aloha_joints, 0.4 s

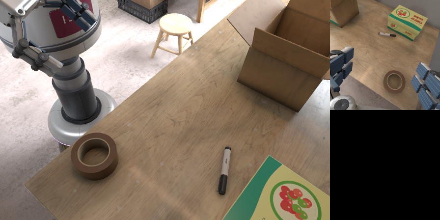R joints 49 26 134 87 46 33, 423 -174 319, 68 31 -67, 36 -93 -7, 120. Torso joints 198. Camera 794 -383 643, -36 49 -79, 78 63 4
[0.856, 0.451, 2.336, 1.521, 0.796, 0.580, 1.00, 0.198]

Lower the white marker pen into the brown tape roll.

[0.617, 0.484, 2.253, 1.679, 0.674, 0.776, 1.00, 0.198]
